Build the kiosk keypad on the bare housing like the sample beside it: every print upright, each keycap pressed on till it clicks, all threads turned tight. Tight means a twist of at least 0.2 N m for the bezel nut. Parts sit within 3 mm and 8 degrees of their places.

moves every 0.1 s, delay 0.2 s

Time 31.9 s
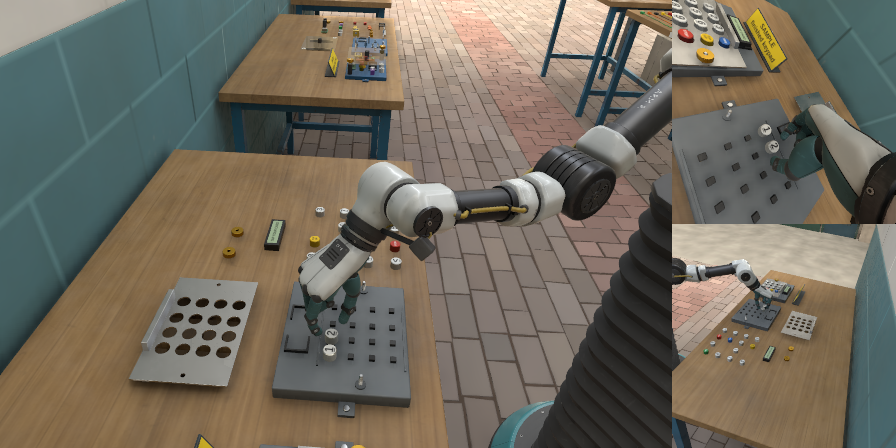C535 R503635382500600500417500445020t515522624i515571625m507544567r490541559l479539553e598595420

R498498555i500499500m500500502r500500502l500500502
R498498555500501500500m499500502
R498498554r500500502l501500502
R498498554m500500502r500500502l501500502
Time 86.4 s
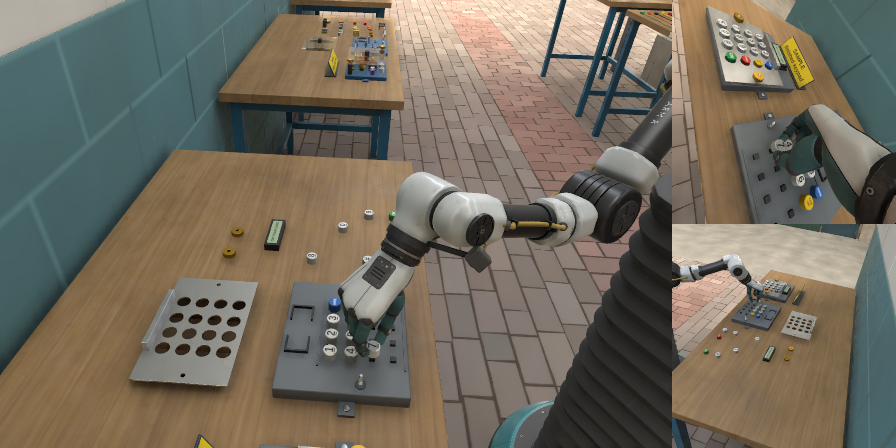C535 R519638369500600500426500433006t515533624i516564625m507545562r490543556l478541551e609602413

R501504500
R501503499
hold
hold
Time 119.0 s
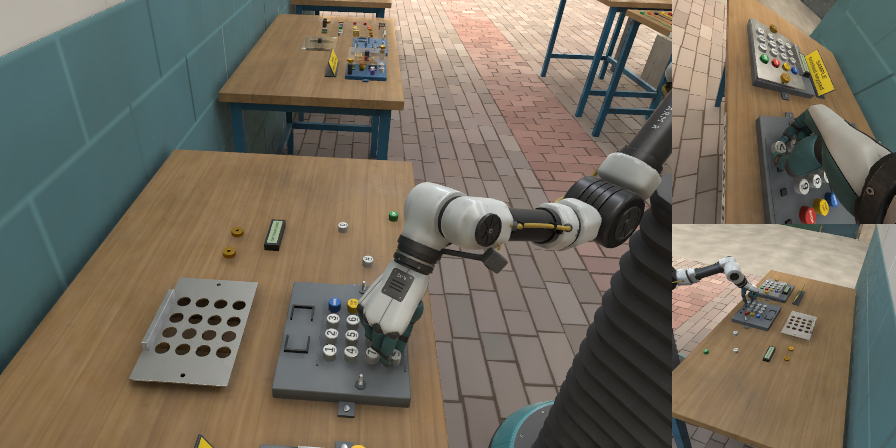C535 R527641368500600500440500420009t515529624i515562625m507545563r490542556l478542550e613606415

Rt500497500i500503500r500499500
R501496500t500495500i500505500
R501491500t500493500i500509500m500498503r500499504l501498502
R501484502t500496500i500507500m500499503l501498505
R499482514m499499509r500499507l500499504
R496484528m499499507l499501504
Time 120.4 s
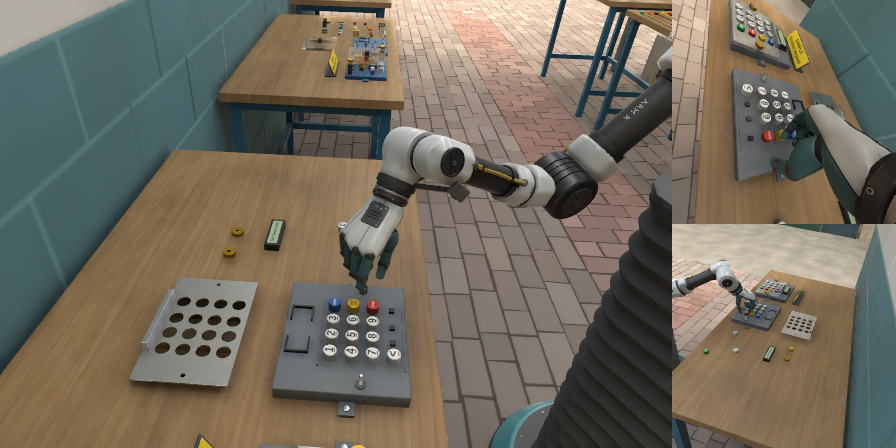C535 R519634406500600500438500422020t515523624i516571625m506544574r490540566l479539559e606608445

R491498552500503500500
R492498553
R492498552500502500500
R492499551500502500500
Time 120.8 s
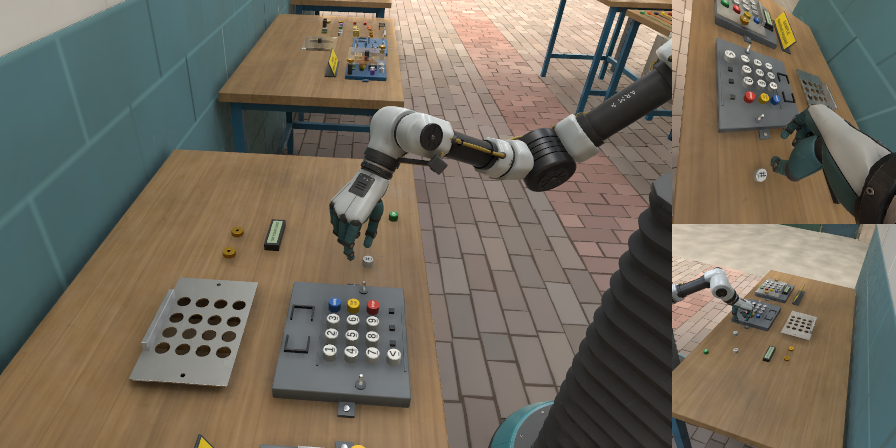C535 R514634429500600500435500424020t515523624i516571625m506544574r490540566l479539559e604604464

R492502552500503500500
R492505549
R493509543
R495513533500501501500
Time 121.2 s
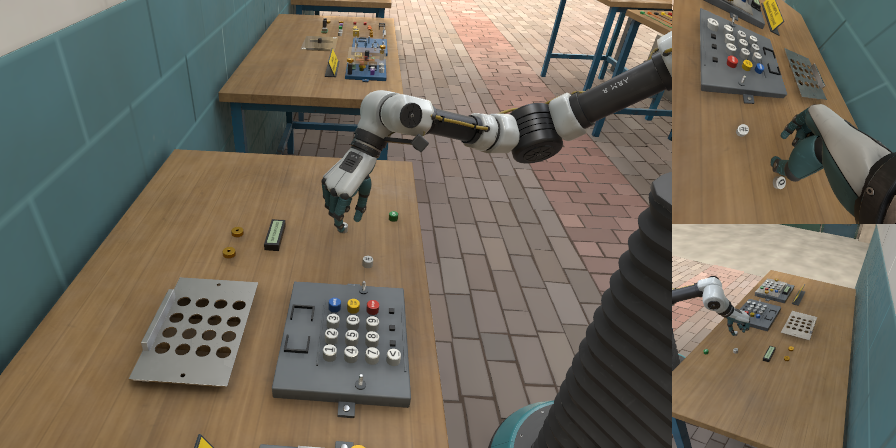C535 R510636450501600500433500426020t515523624i516571625m506544574r490540566l479539559e603597478

R498514520
R500513509
R500506502501500500500
hold
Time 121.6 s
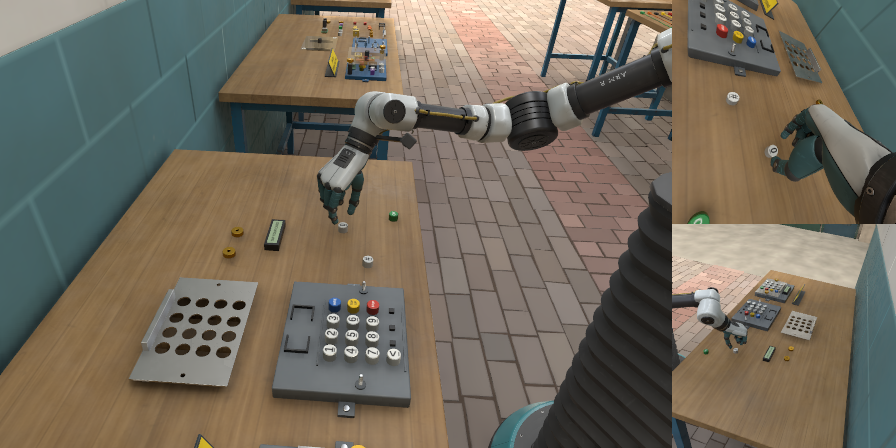C535 R508642460500600499432500427020t515523624i516571625m506544574r490540566l479539559e602595480

hold
hold
hold
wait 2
R502498499
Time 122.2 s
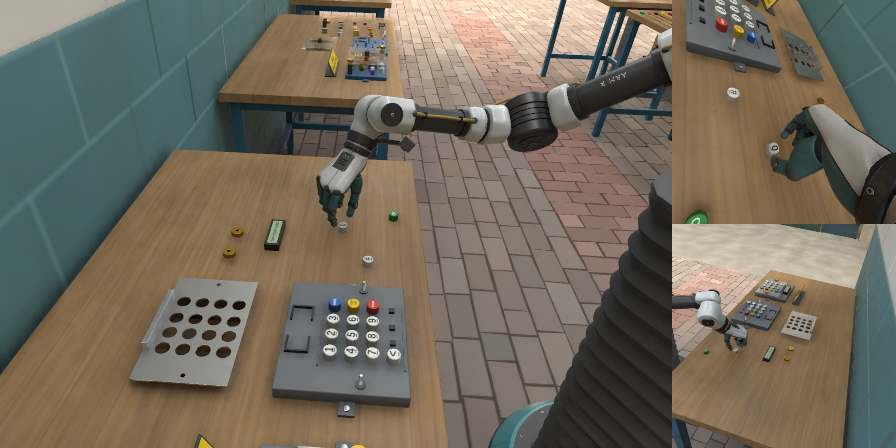C535 R508643460500600500432500427020t515523624i516571625m506544574r490540566l479539559e602595480

R502500499t500504500i500496500
R502506499
R503512498i500496500
R503510498t500503500i500496500
R502504499i500496500
Rt500503500i500496500
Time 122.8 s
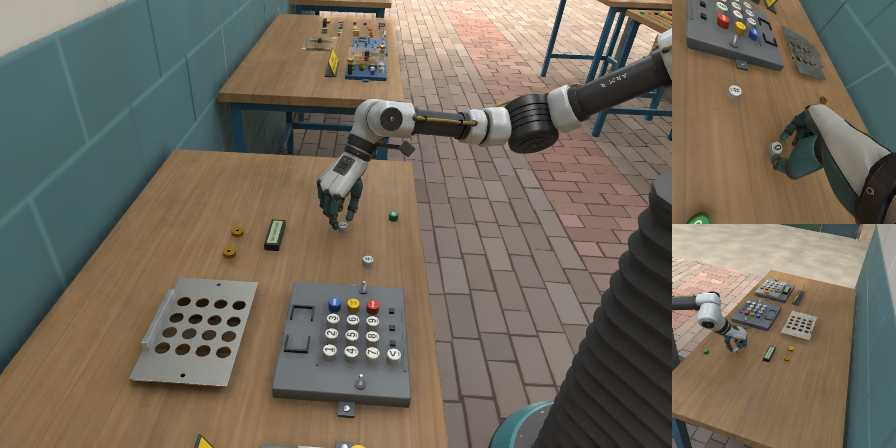C535 R508646460500600500432500427014t515527624i516567625m506544574r490540566l479539559e602596479

Rt500503500i500496500
R501498499t500503500i500495500
Rt500499500i500499500
Rt500504499i500496498m500500499r500500499
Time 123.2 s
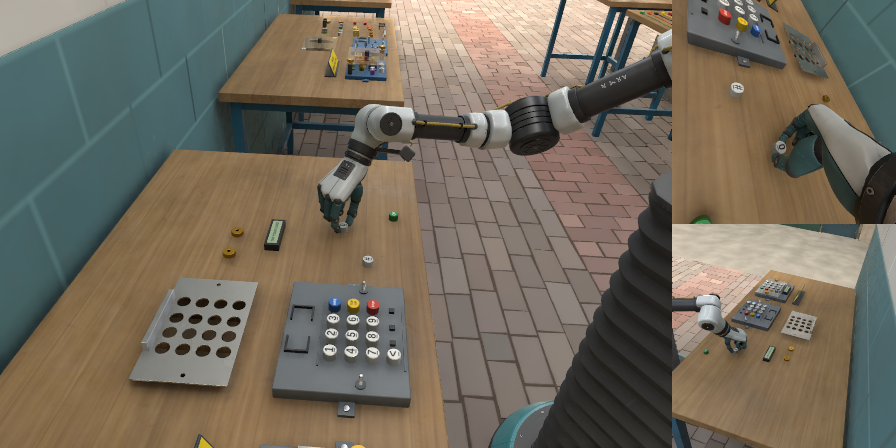C535 R508647460500600500432500427009t515529624i516563626m506544574r490540566l479539559e602596478

R502497500t500509498i501492497m500500497r500500497l500500498
R502491499t500511497i501490497
R502483497m500500497r500500497l501500497
R504475489t501511497i502490497m500500497r500500497
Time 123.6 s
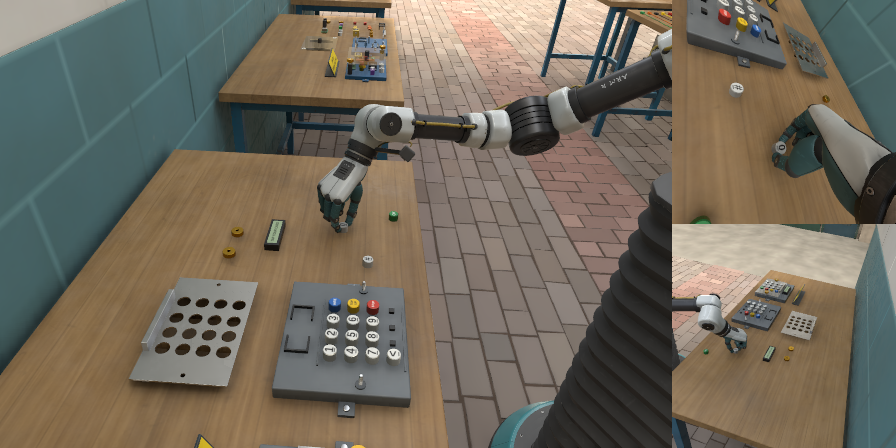C535 R508647460500600500432500427008t515530624i516561625m506544572r490540564l479539558e603596479

R506471478m500500497r500500497l501501498
R509474464m500500497r500500497l500500498
R511481453m500500497r500500497l500500498
R512489447
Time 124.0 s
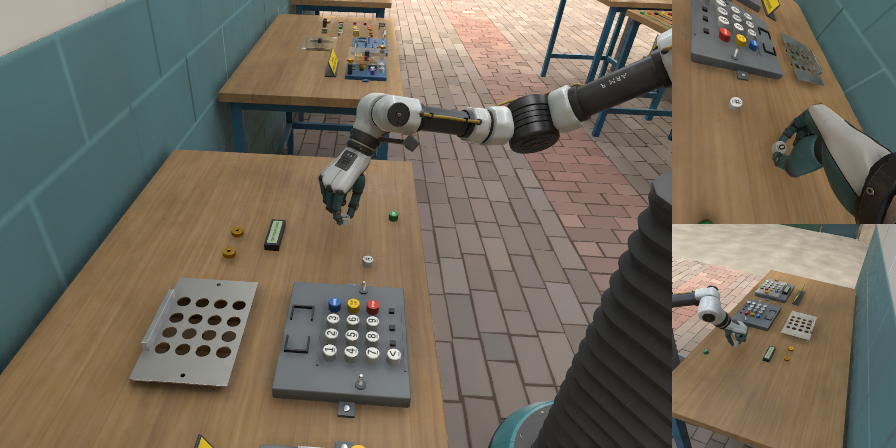C535 R509637454500600500432500427007t515531624i516561625m506544569r490540561l479540555e604597479

R512493444m500500497r499501498l500501498
R513497444
R513498445m500500497r500501498l500501498
R512498446
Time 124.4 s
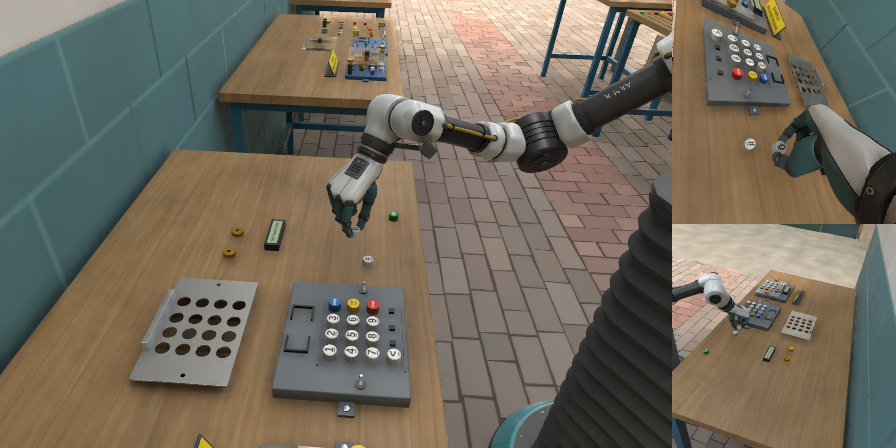C535 R515634432500600500432500427007t515531624i516561625m507544565r490541558l479540553e605605464

R512498446
R513498446m500501499r499502499l500501499
R513498445
R513499446
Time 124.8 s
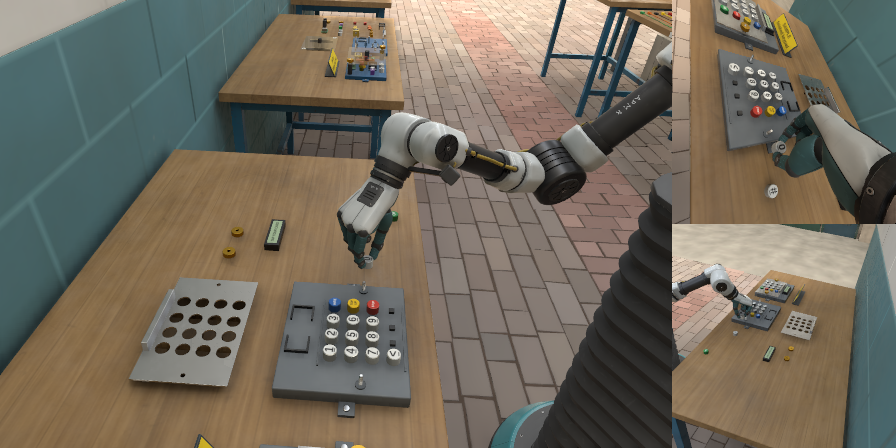C535 R520634409500600500432500427007t515531624i516561625m507544563r490541556l479541551e608610444

R512499447
R511500452
R510502460
R507504472
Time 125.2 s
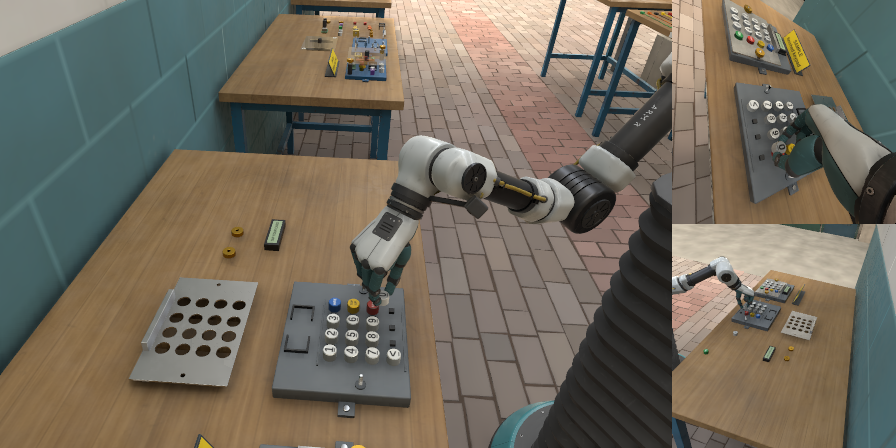C535 R525634387500600500432500427008t515531624i516561625m507545562r490543556l478542551e612609425

R504505484
R503503493
hold
hold
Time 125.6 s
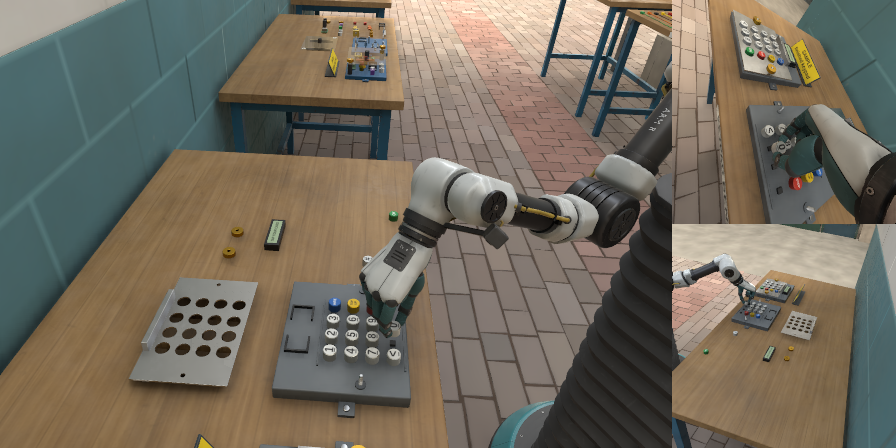C535 R527636377500600500432501427008t515531624i516561625m507545562r490543556l478542551e615609419

hold
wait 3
R501505499500498500500
R500510499500497500500
R501509499
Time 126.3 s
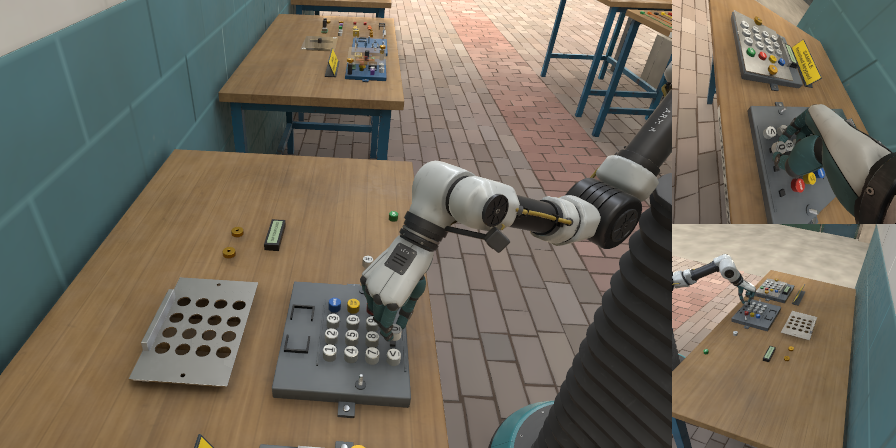C535 R528636376500600500432500427008t515531624i516561625m507545562r490543556l478542551e615609419

R501505499
R501504499t502510497i501490497
R501503500
R501501500
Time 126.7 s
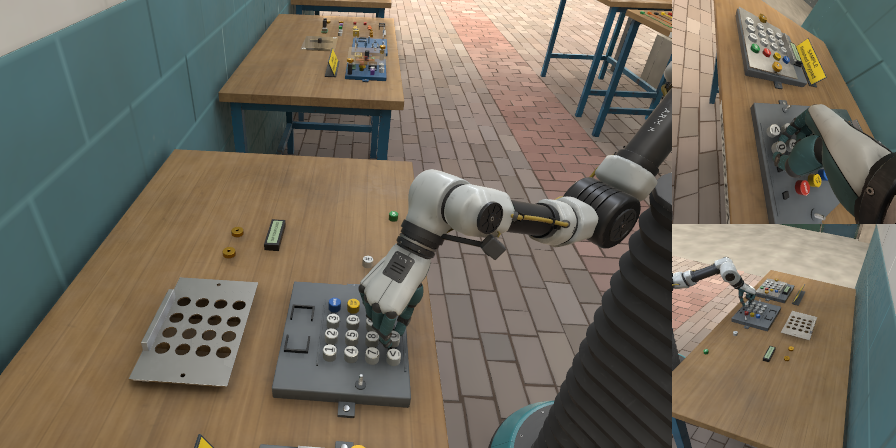C535 R527641376500600500434500425008t515531624i516561625m507545562r490543556l478542551e615609419

hold
hold
Rt501505499i501495499
R502499500t500501500i500500501
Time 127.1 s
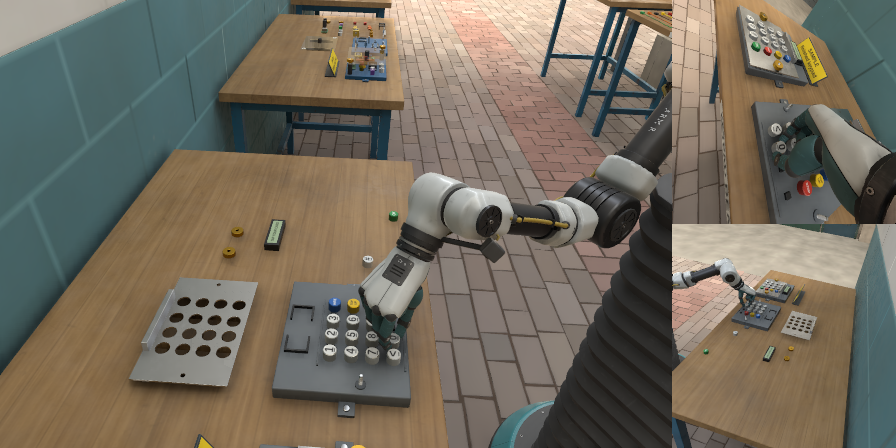C535 R527641376500600500434500425008t516530624i516561625m507545562r490543556l478542551e615609419

R502498500t500498500i500502500
R501497499t500496500i500504500
R501491500t500493500i500508499m500500502r500499502l500499501
R501485502t499494500m500497504r501497503l501497503
R500482513t499497500m500498508r500498506l501498505
R499483526m500498508r500499504
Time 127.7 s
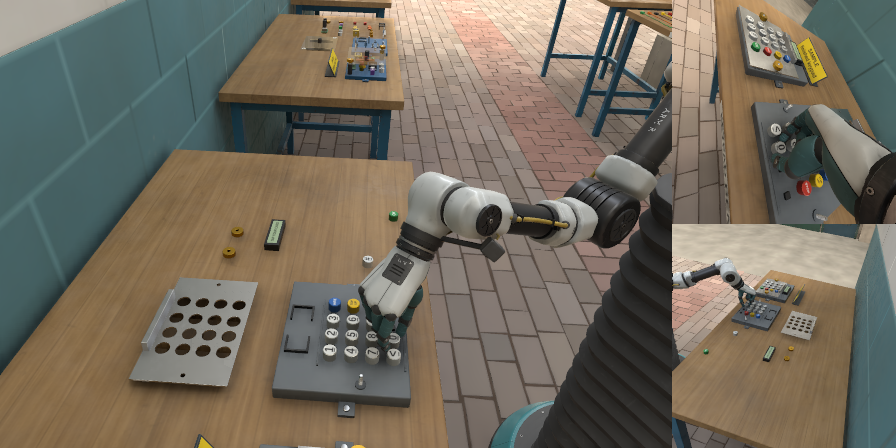C535 R527639376500600500434500425017t516525624i516568625m507545563r490542557l478541551e615609419

R497488539500502500500i499500500m500500506l500500502
R496494546500503500500m500501504r500500502l500500503
R495498549500503500500
R495499550500503500500r500500502l500500503
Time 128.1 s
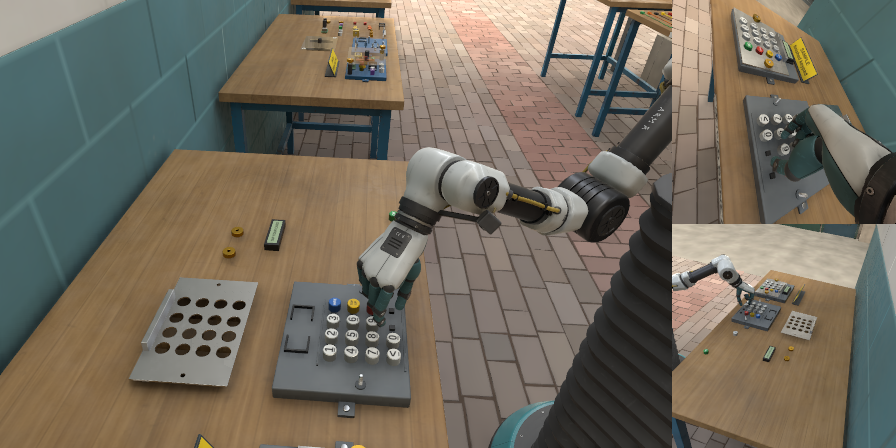C535 R526634388500600500433500426019t515523624i515571625m507543572r490540562l478539556e612611431

R496499549500504500500r500500502
R496499549500504500500r500500502l501500501
R496502549500503500500r500500502
R496505548500503500500
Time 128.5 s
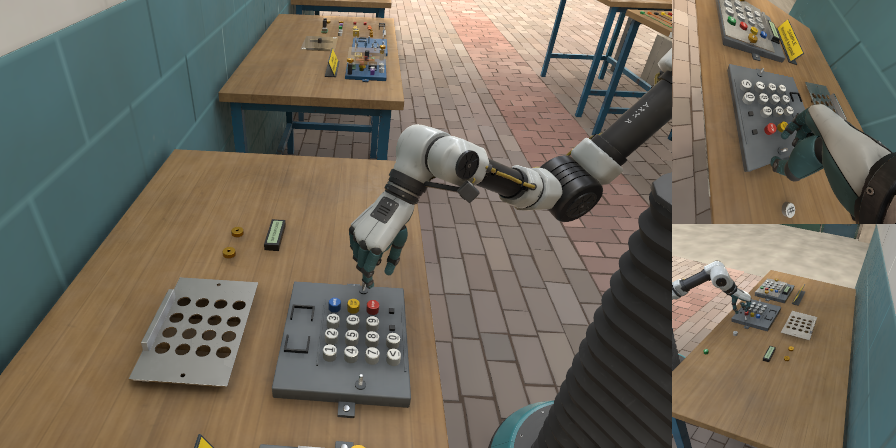C535 R523634409500600500429500430019t515523624i515571625m507543574r490540564l478539559e611612450

R497510540500503501500
R498513531
R499514518500501500500
R500512508
